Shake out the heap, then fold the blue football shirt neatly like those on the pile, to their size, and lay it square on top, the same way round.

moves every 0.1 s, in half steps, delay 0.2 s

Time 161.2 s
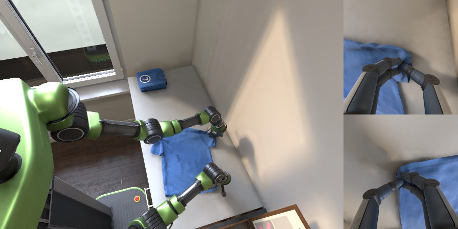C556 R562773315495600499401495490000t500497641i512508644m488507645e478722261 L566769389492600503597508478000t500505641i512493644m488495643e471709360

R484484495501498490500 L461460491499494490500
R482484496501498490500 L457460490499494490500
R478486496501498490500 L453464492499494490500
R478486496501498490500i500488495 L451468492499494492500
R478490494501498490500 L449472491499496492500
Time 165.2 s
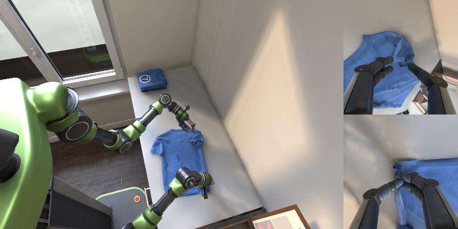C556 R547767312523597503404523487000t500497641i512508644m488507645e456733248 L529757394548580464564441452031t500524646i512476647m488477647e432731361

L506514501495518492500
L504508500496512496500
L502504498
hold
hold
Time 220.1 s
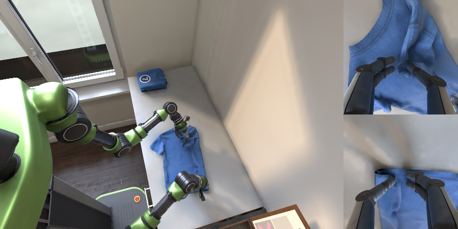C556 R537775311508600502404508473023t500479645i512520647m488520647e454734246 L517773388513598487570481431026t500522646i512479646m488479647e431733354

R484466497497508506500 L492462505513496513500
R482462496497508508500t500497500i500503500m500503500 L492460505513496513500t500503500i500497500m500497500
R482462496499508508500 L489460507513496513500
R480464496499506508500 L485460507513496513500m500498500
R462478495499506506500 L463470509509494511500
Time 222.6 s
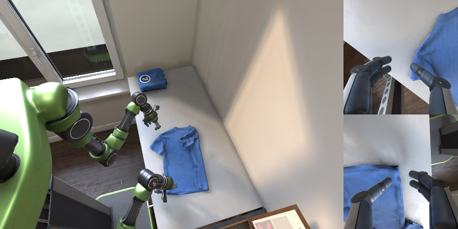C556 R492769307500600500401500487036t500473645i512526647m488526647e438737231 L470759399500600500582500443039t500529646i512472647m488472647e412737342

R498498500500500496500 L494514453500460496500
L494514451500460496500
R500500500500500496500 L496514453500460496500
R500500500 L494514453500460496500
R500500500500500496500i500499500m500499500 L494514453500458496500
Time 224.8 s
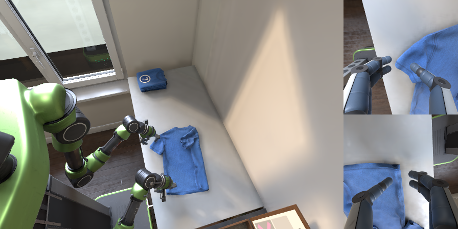C556 R492769308506600500401506487034t500474645i512525647m488525647e436737230 L468767377505600501599494509039t500529646i512472647m488472647e387733316

R529500515 L529500515 B487497500
R531500515 L531498515 B486497500
R531498517 L531498515 B485497500
R533498517 L531498517 B485497500
R533498517 L533498517 B485497500
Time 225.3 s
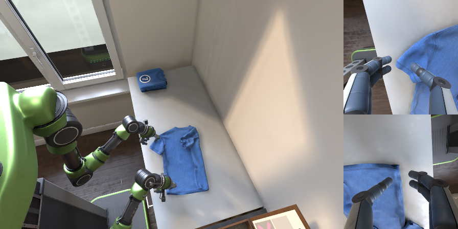C556 R492769308506600500401506487034t500474645i512525647m488525647e432737232 L467767377505600501599494509039t500529646i512472647m488472647e385735318

R533498517 L533498517 B485497500
R533498515 L533498515 B485497500
R531498515 L529498515 B487497500
R527498512 L527498512 B488497500
R523500512 L523500512 B490497500
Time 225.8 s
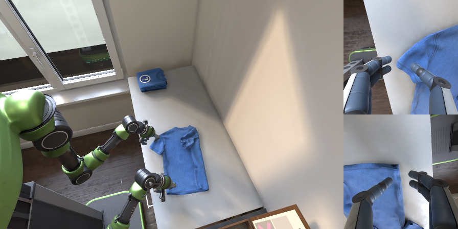C556 R492769308506600500401506487034t500474645i512525647m488525647e429736234 L467767377505600501599495509039t500529646i512472647m488472647e384736320

R519500510 L521498510 B491498500
R515498507 L515498507 B493499500
R510498505 L510498505 B495499500
R506498503 L506498503
hold
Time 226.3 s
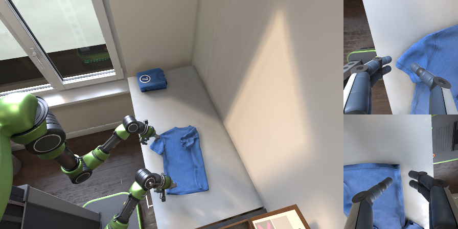C556 R492769308506600500401506487034t500474645i512525647m488525647e427735235 L468767377505600501599494509039t500529646i512472647m488472647e384737322

hold
hold
hold
hold
R498504498 L497504492500494500500
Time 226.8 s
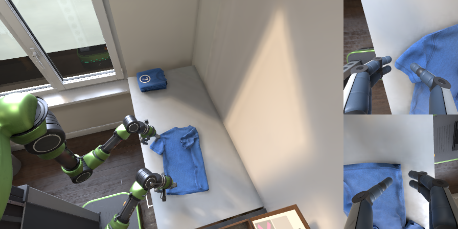C556 R493769308506600500401506487034t500474645i512525647m488525647e427735235 L468767377505600501599494509039t500529646i512472647m488472647e384737322

R498510498 L497512484500488498500
R498514498 L496518480500482498500
R498514498 L496518478500482498500
R498514498 L496518480500482498500
R498516498500500498500 L498518482500482498500
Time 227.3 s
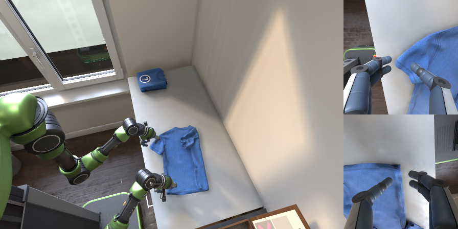C556 R493771308506600500401506487034t500474645i512525647m488525647e427735235 L468769375506600501598494517039t500529646i512472647m488472647e382737320

R498516500 L497520484
R498516500502500498500 L497522490
R498514498 L499522494500498500500
R498514498 L498520496
L498514498
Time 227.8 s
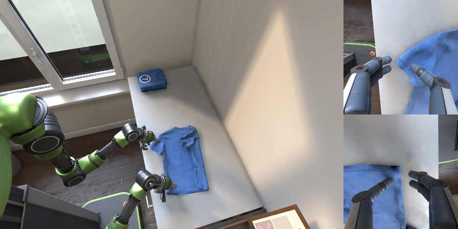C556 R493775308507600501401507487034t500474645i512525647m488525647e426735234 L467774372507600502596493526039t500529646i512472647m488472647e377736318

hold
hold
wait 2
R498500498 L498500498
R498502498 L498502498
R498504498
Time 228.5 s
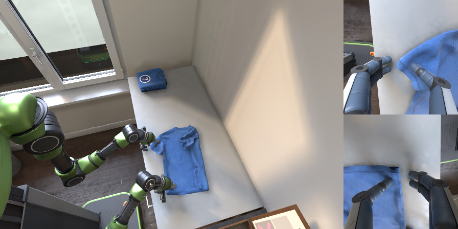C556 R493776308507600501401507487034t500474645i512525647m488525647e426736233 L467776372506600502596493526039t500529646i512472647m488472647e377736318

R500506498 L500504498
hold
R500506500i500501500
Lm500499500
R500504500 Li500499500
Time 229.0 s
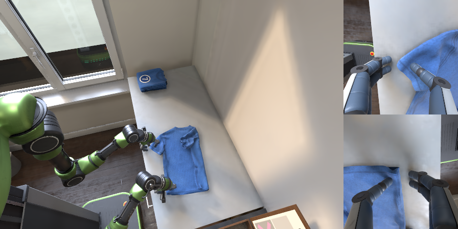C556 R492776308507600501401507487034t500474645i512525646m488525646e426735233 L467776372506600502596493526039t500529646i512472646m488472646e377736318

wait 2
R500504498500502502500 L500502498500500502500
R500504498499502510500 L500504498497500510500
R500504498497500514500 L500504500497500512500m500499501
Ri500501501 L500502500497498510500i500499501
Rt500502500i500499500m500499500 Lt500498499i500501500m500501500
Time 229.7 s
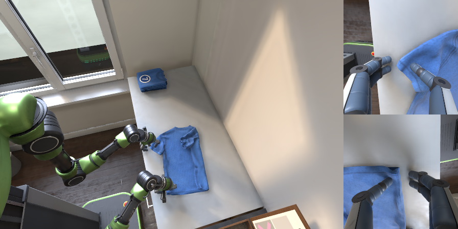C556 R493776308502600501401502488034t500474645i512525646m488525647e427735235 L468777372502600501597498526039t500529645i512472646m488472646e379737319

R500504498t500506499i500495499m500495499 L500502498t500494499i500505499m500505499
Rt500512496i500490497m500490497 Lt500488497i500509498m500509498
R502504500t500501500i500499500m500498500 L502502500t500482494i500514496m500514496
R502502500t500504499i500496499m500496499 L502502500t500499502i500503501m500503501
R504500500t500498503i500500502m500501502 L504500500t500501502i500501501m500501501
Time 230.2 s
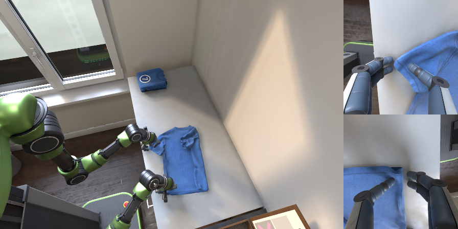C556 R493777309500600500401500487020t500482643i512519645m488519645e428735236 L468777372500600500596500527020t500517642i512480645m488480645e380737320

Rt500498502i500500501m500500501 L504500500t500495499i500506499m500506499
R504502498t500504499i500495499m500495499 L504504500t500486494i500513496m500513496
Rt500499501i500499500m500499500 L504504500t500484493i500514495m500514495
R504502498t500503500i500495499m500496499 Lt500489496i500510497m500510497
R502502498t500498502i500499501m500499501 L504500498t500493498i500507498m500507498
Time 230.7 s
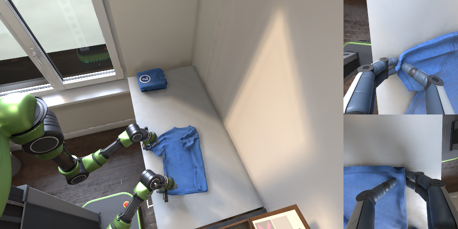C556 R494777309500600500401500487016t500484643i512517646m488517646e429735236 L469778372500600500596500527000t500505639i512491642m488491642e381737321

R502504498t500500502i500497501m500497501 Lt500495499i500505499m500505499
R502504498t500504499i500496499m500495499 L504502500t500492498i500508498m500508498
R504504498t500513495i500488496m500488496 L504504500
R504504498t500519491i500483493m500483493 L504506500t500491496i500510497m500510497
R504504498 L504506500t500490495m500511496
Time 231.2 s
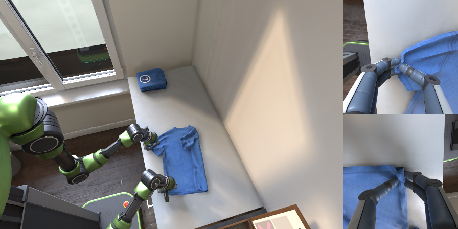C556 R495777309500600500401500487004t500490643i512512645m488511645e429735237 L470777372500600500596500527000t500504640i512492644m488492644e382737321

R504502500 L502504500i500511496
R504502500i500490496 L502504500m500511496
R504502500 L502504500t500489495
R502504498t500511495
Rm500489496
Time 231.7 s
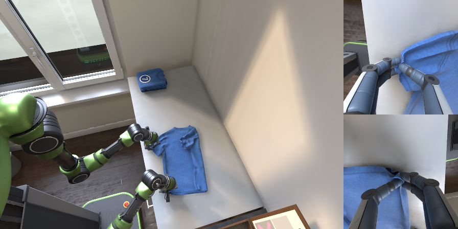C556 R496777309500600500401500487000t500495641i512507644m488508644e429735237 L471777372500600500596500527000t500504641i512492644m488493644e382737322

Li500512495m500512495
Rt500512494
Ri500489495m500488495 L500504500t500489494
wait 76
R498498496500500502500 L488482503500502502500
R499490494500500504500 L481460508500504504500
R501484494499502506500 L489442515499506506500
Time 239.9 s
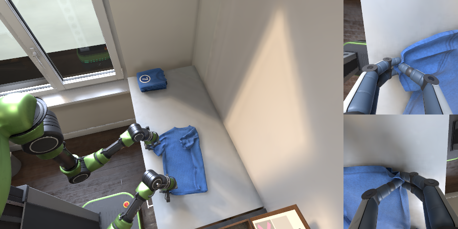C556 R496777309500600500401500487000t500495641i512507644m488508644e430735237 L471777373500600500596500527000t500504641i512492644m488494644e382737322

R504480498499502506500 L502436518499506506500
R506480499499500506500 L518438520499506506500
R510480501499500508500 L530440521497506506500
R512482499499500508500 L538444521497506506500
R516482499499500508500 L544446522499506508500
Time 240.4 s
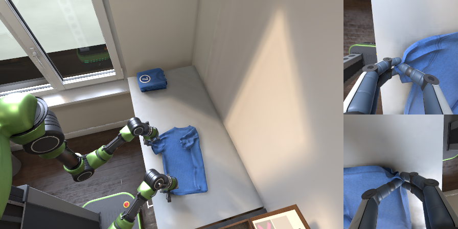C556 R497774308496600500401496488000t500495641i512507644m488508644e432734239 L471766376496600500597504523000t500504641i512493644m488494644e390737327

R516484499499500506500 L551452516499504508500
R518486500499500506500 L557454511499504506500
R520486502499502506500 L564460508499506506500
R522488502499502506500 L568464506499506506500
R520490500499500506500 L570470506499506506500
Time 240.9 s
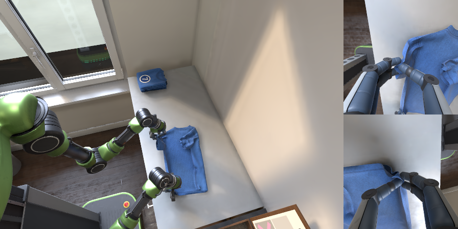C556 R500771309490600499401490488000t500495641i512507644m488508644e436732242 L482755380491600499598509519000t500504641i512493644m488494644e405735336

R522492500499500506500 L572474504500506504500
R522492500499500508500 L574480506500506504500
R524494502499500508500 L576486507500504504500
R524496502499500506500 L576492507499504506500
R522500500499500506500 L574498506499506506500
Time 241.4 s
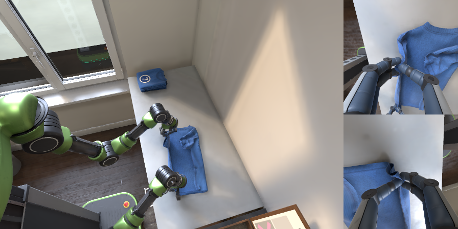C556 R505769309485599498402485488000t500495641i512507644m488508644e441730246 L497750382486599499598514514000t500504641i512493644m488494644e421729343

R522500500499502506500 L572504504499506506500
R522502500499502506500 L570510506500506504500
R520502500499500506500 L566516504500506504500
R520504500499500506500 L562520505500506504500
R518506500499500506500 L558526505500504504500
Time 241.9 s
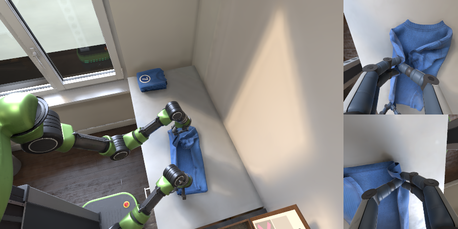C556 R510769310480598498403480489000t500495641i512507644m488508644e446728249 L513751384481598499598519510000t500504641i512493644m488494644e435722348

R516506501499500506500 L552528505500504504500
R514508499499500506500 L548534502500506504500
R512508499499500506500 L542536502500506504500
R510510499499502506500 L534540501500506504500
R508512499499502508500 L526542500499506506500
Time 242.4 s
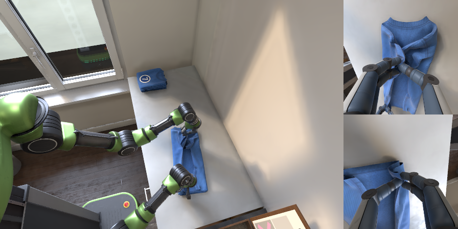C556 R514771310475597497404475489000t500495641i512507644m488508644e450725251 L526757385477597499597523506000t500504641i512493644m488494644e444714350

R506512501 L518544500
R504510500501500506500 L510542499500504504500
R500508498 L504530498
L500514498500502502500
hold
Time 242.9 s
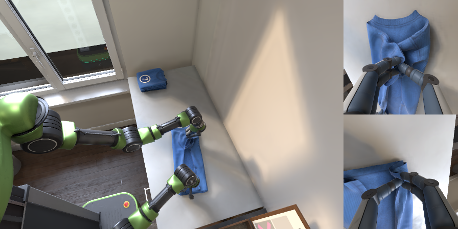C556 R516773311471596497405470490000t500495641i512507644m488508644e452724252 L531766386473596499596527503000t500504641i512493644m488494644e449710351

hold
hold
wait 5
R502498498500500502500 L502498498
R508498499 L506500501500502498500
R512498499498500504500 L510502501
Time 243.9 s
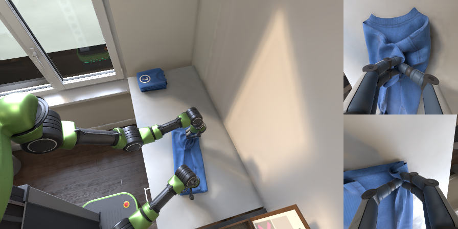C556 R516774311470595497405470490000t500495641i512507644m488508644e453724252 L531768386472596499596528502000t500504641i512493644m488494644e450709352

R514498499 L510504501500504500500
R512498499500500504500 L510502501502504500500
R512500499 L510502501
R512500499500500504500 L510502501
R512498499 L508502501500502498500
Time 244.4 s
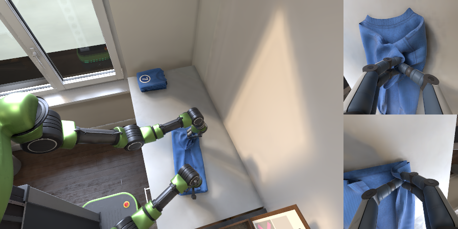C556 R518774311467594496406467490000t500495641i512507644m488508644e455722253 L533769386472596500596528500000t500504641i512493644m488494644e451707352

R508498499
hold
hold
hold
hold
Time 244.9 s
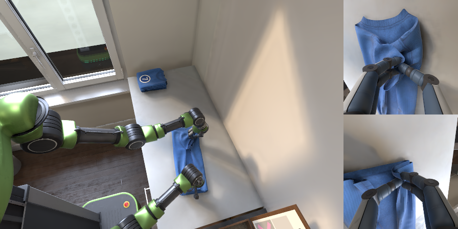C556 R521774311466594496407465490000t500495641i512507644m488508644e458720255 L535770387473596500596527499000t500504641i512493644m488494644e453706353

R492500497
R486500497500500502500 L496498498
R482500496 L494498497500500498500
R480500496500498502500 L492500497
R480500496500498504500 L490500497500500496500
R480500496 L490500497
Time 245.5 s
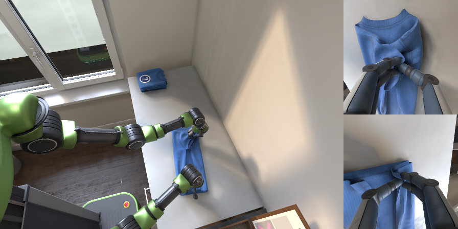C556 R519774311465594496407465490000t500495641i512507644m488508644e456721254 L534770387474596500596526499000t500503641i512493644m488494644e452707353

R480500498 L490500497
R480500498502500502500 L492498497500500498500
hold
R492500497
hold
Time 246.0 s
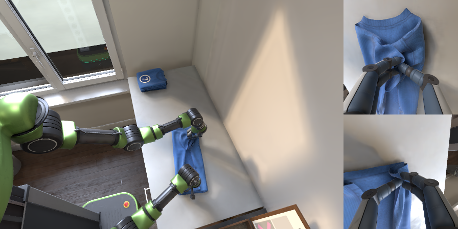C556 R515774311463593496408463490000t500495641i512507644m488508644e455722253 L533770387475597500597525499000t500503641i512493644m488494644e450709352

hold
R500498498500500496500t500511495i500490496m500489496 L500498498500500496500t500490495i500510495m500509496
R502498498501500490500t500510496i500491497m500490496 L502498498501500494500t500492496i500509496m500508497
R504498498501500486500t500505498i500494498m500493498 L502498498501500492500t500496499i500506498m500504499
R504498498501500484500t500496502i500503500m500502500 L502498498501500490500t500506503i500498501m500496501
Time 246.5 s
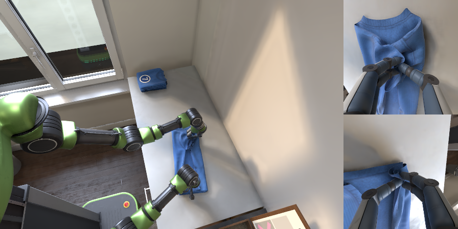C556 R515775311465594496407465489000t500495641i512507644m488508645e454723253 L533770387477597500597523499000t500504641i512493644m488494644e449710352

R504498498501500484500t500489504i500508502m500507502 L502498498499500490500t500512504i500493502m500491502
R504498498501500484500t500488504i500509502m500508502 L502500500499500490500t500513504i500492502m500491502
R504498498501500484500t500488503i500509502m500509502 L502500500499500490500t500512502i500491501m500491501
R504496498503500484500t500494501i500505501 L502500498501500490500t500506501m500495501
R504498498503500484500t500495500i500505500m500505500 L504498498501500490500t500505500i500494500m500494500
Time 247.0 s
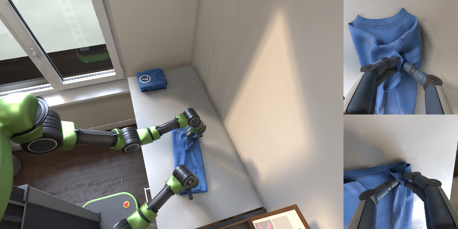C556 R516775311475597497404475489012t500485645i512514646m488514647e451725251 L534770387483599500599517499011t500515645i512486646m488486646e447712352

R504498498501502484500 L502498498501500490500t500504500
R504498498501502486500t500496500i500505500m500505500 L502498498501500490500t500505500i500495500m500495500
R506498499501500486500 L504496498499500490500i500496500m500496500
R508498499501500486500t500497500i500504500m500504500 L504486498499502490500
R512496501501500486500t500497500i500503500m500503500 L506472501499506492500t500502500i500498500m500498500
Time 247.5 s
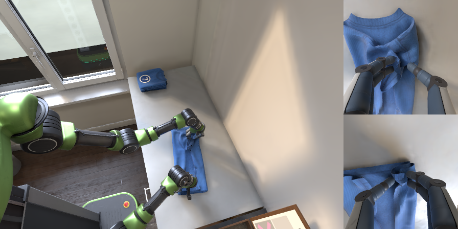C556 R518774311487599498401487490028t500477646i512522647m488522647e447727249 L535771387491600500600509499029t500524645i512478646m488478646e444715351

R514494501501500488500 L506462501501508492500
R514492499501500488500t500498500i500502500 L506458501501508492500i500498500m500498500
R513482493501504490500 L506458501501508492500t500501500
R509472489501508494500m500501500 L504460504499508492500i500499500
R505462484500510496500 L494464528500512496500
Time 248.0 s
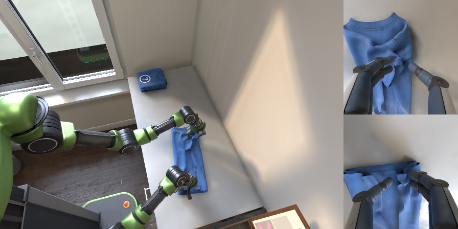C556 R521773311496600499401496490034t500474646i512525647m488525647e446728248 L537764387498600500600502494033t500526645i512475647m488475646e443715351

R505458484500512496500t500499500i500501500 L483468555500518498500
R503456484500512496500 L474472572500522500500
R504458482500514496500 L469474580500522500500
R498466478500524498500 L467474581500522500500
R490476473500534498500 L467476579500522500500
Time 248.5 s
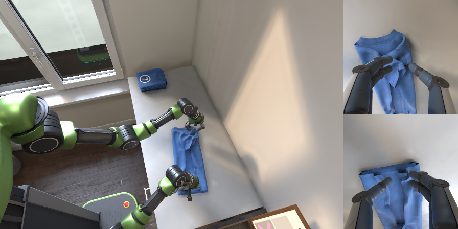C556 R523765308499600500400499499036t500473646i512526647m488526647e446728248 L534757399500600500598500481034t500526646i512475647m488475646e443713358

R485482469500544498500 L469474580500524500500
R483484468500546500500 L469474578500524500500
R483484468500548500500 L469472580500524500500
R485484469500546500500 L469474576500522500500
R488490477498532500500 L477482552
